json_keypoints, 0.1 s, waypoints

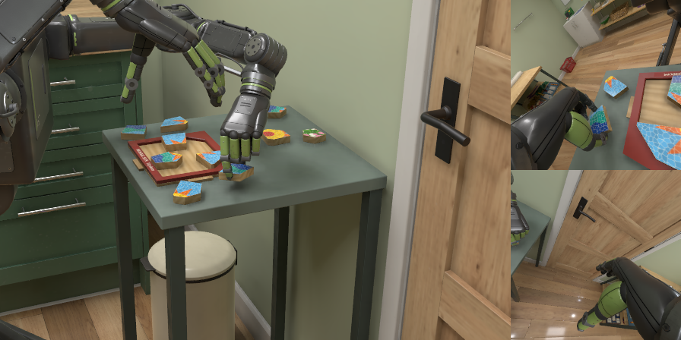R 336 -361 299, 0 0 -100, 100 0 0, 96, tips 15 -12 123, 21 106 124, 4 106 125, -13 107 122, -28 104 102. L 452 -37 42, -2 -1 -100, 46 89 -2, 29, tips 15 -16 124, 15 -75 125, 7 -44 68, -10 -41 61, -21 -40 55. Base. Camera 334 -1351 635, 11 90 -41, 99 -11 2
{"right": {"points": [335.9, -361.5, 419.4, 277.6, -361.2, 299.5, 393.6, -361.3, 299.3], "thumb": [15.0, -12.0, 123.1], "index": [21.1, 105.6, 124.2], "middle": [4.0, 106.3, 125.3], "ring": [-12.5, 106.7, 121.6], "little": [-28.1, 104.4, 102.2]}, "left": {"points": [454.3, -35.6, 162.4, 463.7, -15.6, 42.0, 441.3, -58.6, 42.8], "thumb": [14.8, -16.1, 124.1], "index": [14.9, -75.1, 125.2], "middle": [6.6, -44.2, 67.7], "ring": [-9.6, -41.1, 60.7], "little": [-21.4, -40.2, 54.8]}, "base": [0.0, 0.0, 0.000]}

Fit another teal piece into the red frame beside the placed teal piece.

{"right": {"points": [335.7, -361.5, 419.4, 277.6, -361.4, 299.5, 393.6, -361.4, 299.4]}, "left": {"points": [444.3, -31.1, 179.3, 447.6, -16.3, 59.0, 437.8, -49.2, 59.6], "thumb": [15.0, -21.9, 123.4], "index": [15.4, -69.5, 124.5], "middle": [6.7, -44.3, 67.4], "ring": [-9.7, -40.3, 61.3], "little": [-20.9, -39.9, 55.2]}, "base": [-0.1, 0.0, 0.000]}
